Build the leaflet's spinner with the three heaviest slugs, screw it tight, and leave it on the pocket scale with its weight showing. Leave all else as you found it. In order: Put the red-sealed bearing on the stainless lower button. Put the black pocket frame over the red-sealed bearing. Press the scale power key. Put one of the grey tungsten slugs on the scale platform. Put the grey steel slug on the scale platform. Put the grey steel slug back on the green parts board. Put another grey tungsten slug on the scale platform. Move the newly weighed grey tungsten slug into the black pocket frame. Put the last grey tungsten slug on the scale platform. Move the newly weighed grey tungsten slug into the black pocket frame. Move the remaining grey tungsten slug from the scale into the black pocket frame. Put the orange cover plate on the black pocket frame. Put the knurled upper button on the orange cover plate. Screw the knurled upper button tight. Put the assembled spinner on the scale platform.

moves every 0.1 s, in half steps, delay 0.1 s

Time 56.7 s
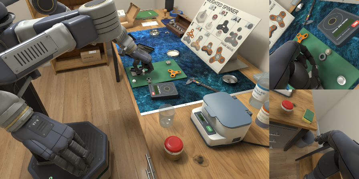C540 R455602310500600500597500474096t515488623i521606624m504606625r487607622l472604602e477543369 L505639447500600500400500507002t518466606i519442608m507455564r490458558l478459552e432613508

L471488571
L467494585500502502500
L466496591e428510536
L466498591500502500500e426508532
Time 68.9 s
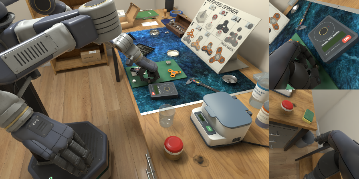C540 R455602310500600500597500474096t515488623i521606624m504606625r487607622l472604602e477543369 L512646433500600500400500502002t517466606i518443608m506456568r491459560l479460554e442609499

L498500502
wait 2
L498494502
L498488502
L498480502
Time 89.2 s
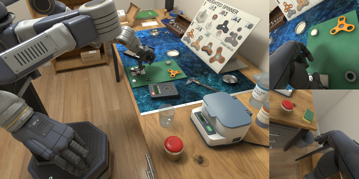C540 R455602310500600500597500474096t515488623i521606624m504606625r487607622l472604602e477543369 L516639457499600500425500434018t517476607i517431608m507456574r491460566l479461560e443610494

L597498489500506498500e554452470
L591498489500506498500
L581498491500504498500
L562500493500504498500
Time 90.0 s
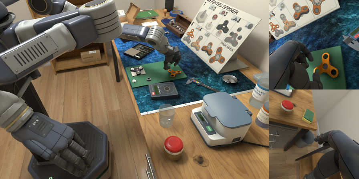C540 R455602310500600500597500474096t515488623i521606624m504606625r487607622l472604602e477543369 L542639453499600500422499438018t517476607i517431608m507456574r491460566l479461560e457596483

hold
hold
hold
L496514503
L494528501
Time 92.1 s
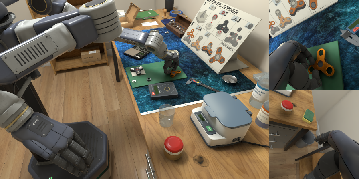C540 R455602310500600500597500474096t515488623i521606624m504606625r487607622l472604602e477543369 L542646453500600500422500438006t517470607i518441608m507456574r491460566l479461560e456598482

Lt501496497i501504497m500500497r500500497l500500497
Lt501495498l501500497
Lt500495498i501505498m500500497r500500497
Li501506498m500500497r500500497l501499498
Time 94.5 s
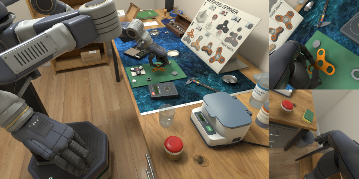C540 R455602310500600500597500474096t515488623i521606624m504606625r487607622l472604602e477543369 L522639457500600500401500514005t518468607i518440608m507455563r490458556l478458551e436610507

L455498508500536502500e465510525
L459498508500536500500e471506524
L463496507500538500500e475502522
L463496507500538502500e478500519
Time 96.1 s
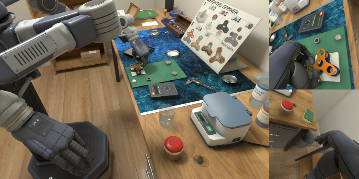C540 R455602310500600500597500474096t515488623i521606624m504606625r487607622l472604602e477543369 L502641461500600500434500575006t518468607i518440608m507455563r490458556l478458551e421613517

L500512498
L498510500
L498508500
L498506500
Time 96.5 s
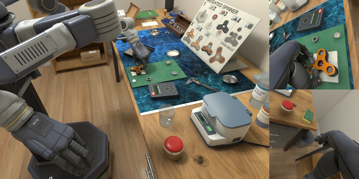C540 R455602310500600500597500474096t515488623i521606624m504606625r487607622l472604602e477543369 L502643461500600500434500575005t518468607i518440608m507455563r490458556l478458551e421614516

L498504500
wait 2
L500502500
L500502502
hold
L498500502
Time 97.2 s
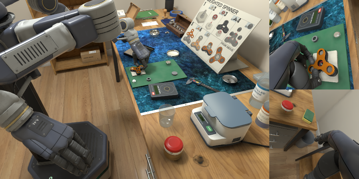C540 R455602310500600500597500474096t515488623i521606624m504606625r487607622l472604602e477543369 L502643461500600500434500575005t518468606i518440608m507455563r490458556l478458551e421614516

L496500501
hold
L498500498
L500500498
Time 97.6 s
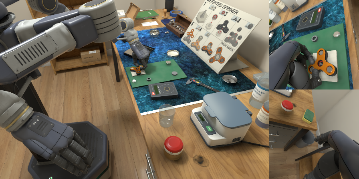C540 R455602310500600500597500474096t515488623i521606624m504606625r487607622l472604602e477543369 L502644461500600500434500575005t518468607i518440608m507455563r490458556l478458551e420614516

hold
L502498502
L500498502
L496500501
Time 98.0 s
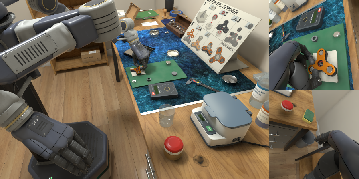C540 R455602310500600500597500474096t515488623i521606624m504606625r487607622l472604602e477543369 L502644461500600500434500575005t518468607i518440608m507455563r490458556l478458551e421614516

hold
hold
hold
Lt500498499i501504498
Lt500501500i500501500
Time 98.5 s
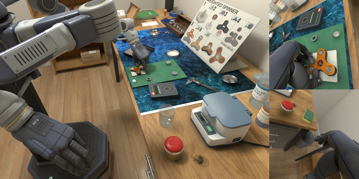C540 R455602310500600500597500474096t515488623i521606624m504606625r487607622l472604602e477543369 L502644461500600500434500575005t518468607i518440608m507455563r490458556l478458551e420614515

Lt500502500i500498500
Lt500503500i500497500
Lt500504501i500496500
Lt500502500i499496500m500500501r500500501l500500501
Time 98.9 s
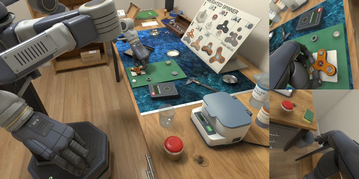C540 R455602310500600500597500474096t515488623i521606624m504606625r487607622l472604602e477543369 L502644461500600500434500575010t518471607i518437608m507455563r490458556l478458551e420614516

Lm500501505r500500503l500501504
Lm500500506r500501503l500501503
Lm500500506r500502507l501502505
Lt499499500m499500505l500500503
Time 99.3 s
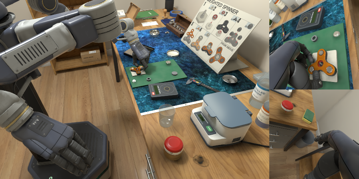C540 R455602310500600500597500474096t515488623i521606624m504606625r487607622l472604602e477543369 L502644461500600500434500575012t518472607i517435608m507455569r490459560l478460555e420614515

Lm499501505r500500504l500500503
Lr500500502l500500502
Lr500500502
L498494500
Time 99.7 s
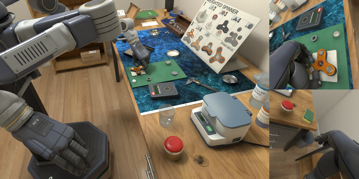C540 R455602310500600500597500474096t515488623i521606624m504606625r487607622l472604602e477543369 L502644461500600500434500575011t517471607i517434608m506457574r490460565l478460558e420614515

L498488500l501500501
L498480500
L498476500l500501501e514486510
L508480503500494500500t499508501i499494499l500501501
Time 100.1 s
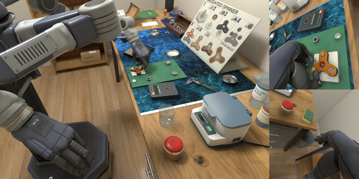C540 R455602310500600500597500474096t515488623i521606624m504606625r487607622l472604602e477543369 L502640461500600500434500575011t517471607i517434608m506457574r490460566l479460559e422613517

L526490511500484500500
L540496515500476500500t500506500
L549500519500472500500t500501499
L553500519500470500500
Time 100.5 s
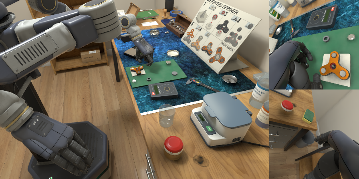C540 R455602310500600500597500474096t515488623i521606624m504606625r487607622l472604602e477543369 L510639464499600500422499563021t517478607i517428607m506456574r490460566l479461560e426611516

L555500521500468498500
L555500521500466498500
L555500521502466498500
L555500521502468500500e535480491
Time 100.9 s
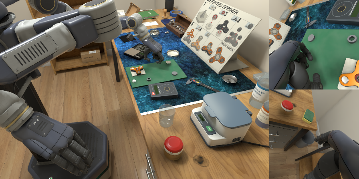C540 R455602310500600500597500474096t515488623i521606624m504606625r487607622l472604602e477543369 L523639468500600500409500541021t517478607i517428607m506456574r490460566l479461560e433608514

L555498521500468500500e535476491
L553498521500468498500e534480485
L553500519502468498500e534482481
L547500518502472498500e534482481
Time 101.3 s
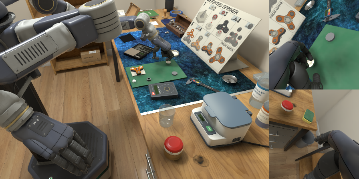C540 R455602310500600500597500474096t515488623i521606624m504606625r487607622l472604602e477543369 L535640473499600500402499518021t517478607i517428607m506456574r490460566l479461560e441603511

L538498513500478498500e528482484
L523498509500484498500
L509500505
hold
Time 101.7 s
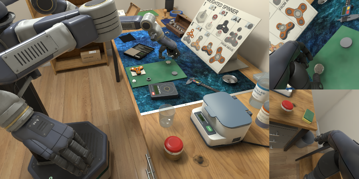C540 R455602310500600500597500474096t515488623i521606624m504606625r487607622l472604602e477543369 L541640475500600500400500506021t517478607i517428607m506456574r490460566l479461560e444601509

hold
hold
L496512499
L496522499
L496522501
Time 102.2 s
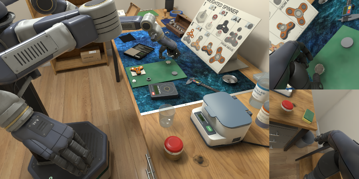C540 R455602310500600500597500474096t515488623i521606624m504606625r487607622l472604602e477543369 L541642474500600500400500506021t517478607i517428607m506456574r490460566l479461560e444602508

L498518500
L498512500
L498508500
hold
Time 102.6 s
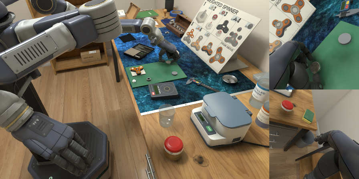C540 R455602310500600500597500474096t515488623i521606624m504606625r487607622l472604602e477543369 L541645474500600500400500506021t517478607i517428607m506456574r490460566l479461560e443603508

hold
Lt501496499i501504500
Lt501495499i501505500
Lt501496500
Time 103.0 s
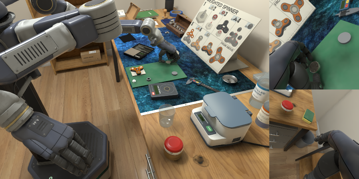C540 R455602310500600500597500474096t515488623i521606624m504606625r487607622l472604602e477543369 L541646475500600500400500506018t517476606i517430607m506456574r490460566l479461560e443603508

Lt500498500i500505500
Lt500499500i500505500
Lt500498500i499500500
Lt500501500i500501500
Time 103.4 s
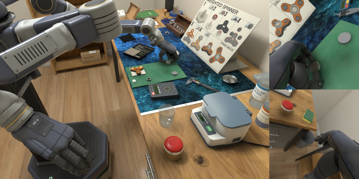C540 R455602310500600500597500474096t515488623i521606624m504606625r487607622l472604602e477543369 L541646475500600500400500506013t517473606i517434608m506457574r490460566l479461560e443603508

Lt500498499i501503498m500500498r500500498l500499498
Li501504498m501500497r500500497l501500497
Lt500497499i501505499m501500497l501500497
Lt500496499m500500497r500500497l501500497
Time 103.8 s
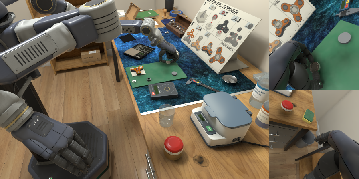C540 R455602310500600500597500474096t515488623i521606624m504606625r487607622l472604602e477543369 L541646475500600500400500506013t517473606i518435608m507456571r490460563l479461557e443603508

Li501506498m500500497r500500497
Lm500500497l500500498
Lt500496498m500500497r500500497l500500498
L498496500
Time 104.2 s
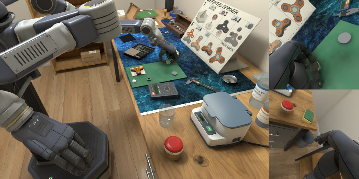C540 R455602310500600500597500474096t515488623i521606624m504606625r487607622l472604602e477543369 L541645475500600500400500506012t517473607i518435608m506456567r491460560l479461554e443603508

L498490500m500500497r500499497l500499498
L498482500
L498478500500498500500
L496478499500486500500m500499498r499499498l500499499
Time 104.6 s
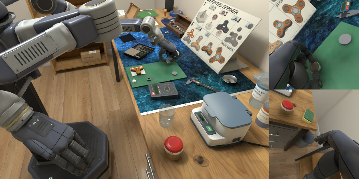C540 R455602310500600500597500474096t515488623i521606624m504606625r487607622l472604602e477543369 L541643475500600500400500505012t518473607i518435608m506456565r491459558l479460552e444602508

L494480497500476500500
L485484494500470500500
L475486491500466500500
L464488487500464500500e499508492
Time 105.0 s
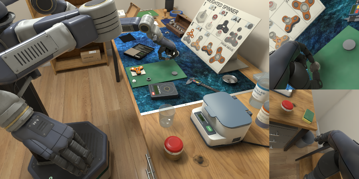C540 R455602310500600500597500474096t515488623i521606624m504606625r487607622l472604602e477543369 L538639473500600500401500483013t518473607i518435608m506455563r490458556l478459551e444604506

L455486484500466500500
L445488481500466500500
L438488476500466500500
L432490475502466502500
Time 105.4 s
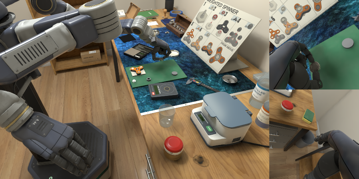C540 R455602310500600500597500474096t515488623i521606624m504606625r487607622l472604602e477543369 L527637469501600499409500458013t518473607i518435608m506455563r490458556l478459551e441607504

L432492475500466502500
L438494476500466502500
L445494479500466502500e505506477
L447494481500466502500e507504477
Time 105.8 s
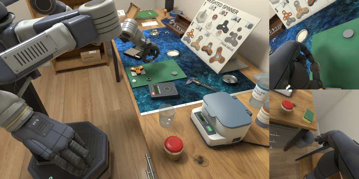C540 R455602310500600500597500474096t515488623i521606624m504606625r487607622l472604602e477543369 L513635464501600500424500435013t518473607i518435608m506455563r490458556l478459551e440611499

L449496483500466502500e505506475
L457496484500472502500e505504477
L469492482500478500500e499512464
L473492483500482500500e474538427
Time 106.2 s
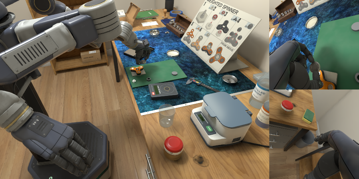C540 R455602310500600500597500474096t515488623i521606624m504606625r487607622l472604602e477543369 L505634460501600500440500420013t518473607i518435608m506455563r490458556l478459551e440613493

L472496488500482500500e452552400
L471502494500482502500e447544396
L473502498502484502500e456528413
L478502499502488502500e467514438
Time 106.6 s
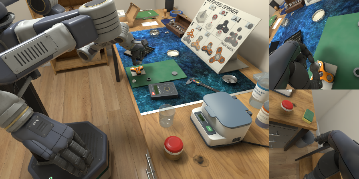C540 R455602310500600500597500474096t515488623i521606624m504606625r487607622l472604602e477543369 L499633458500600500451500413013t518473607i518435608m506455563r490458556l478459551e429622472

Le483504468
L496500503500498500500
hold
hold
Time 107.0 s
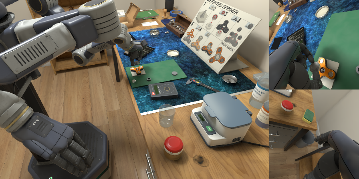C540 R455602310500600500597500474096t515488623i521606624m504606625r487607622l472604602e477543369 L497634458500600500453500412013t518473607i518435608m506455563r490458556l478459551e427623468

L498516500
L498530500
L498526500
L498514502
